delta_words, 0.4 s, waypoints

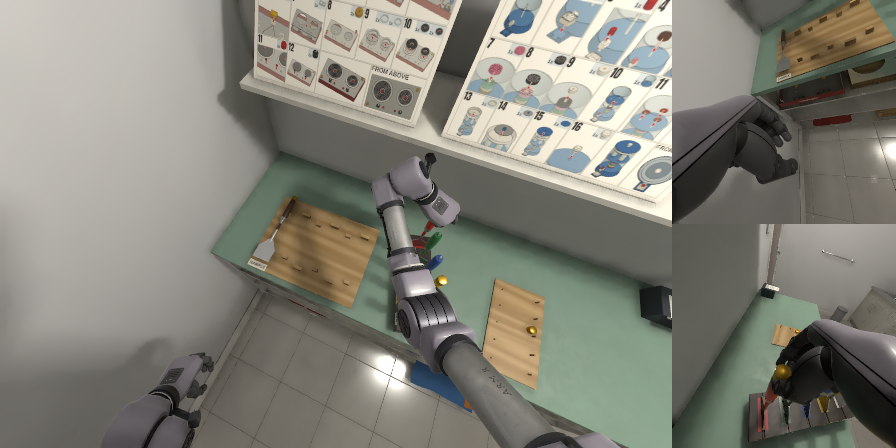R 305 670 366, 20 94 28, 80 0 -59, 18, tips 14 31 124, 22 64 125, 5 64 125, -12 43 56, -28 40 51. L -339 779 -64, 3 98 -21, 7 -21 -98, 26, tips 15 -26 124, 22 -68 126, 5 -68 126, -11 -40 66, -27 -38 59. Base. Camera 993, 0 90 44, 100 0 0

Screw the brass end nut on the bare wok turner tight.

R ccw 5 open 2t500499500i500501500m500501500r500500500l500500500 L away 1 open 1t500500500i500500500m500500500r500500500l500500499 B500500500
